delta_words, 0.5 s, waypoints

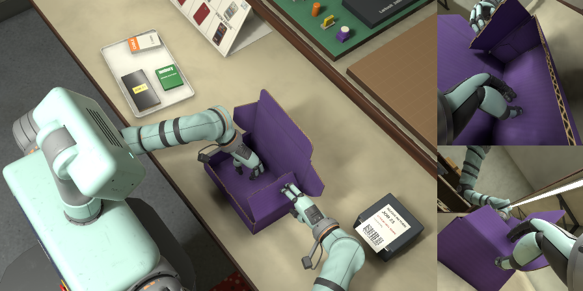R 172 1220 589, -37 71 60, -38 -70 60, 45, tips 13 11 105, 18 69 105, 4 68 105. L 76 1297 707, 2 100 0, -93 2 37, 19, tips 13 -21 105, 18 -53 106, 4 -53 105. Base. Camera 1312, 0 85 52, 100 0 0

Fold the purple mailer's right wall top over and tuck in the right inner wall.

R left 13 down 21 away 18 tipnear 20 ccw 1 tipright 12 close 1t500500500i500499500m500500500 L right 1 down 11 tipright 1 close 16t503487498i500500500m500500500 B500500500
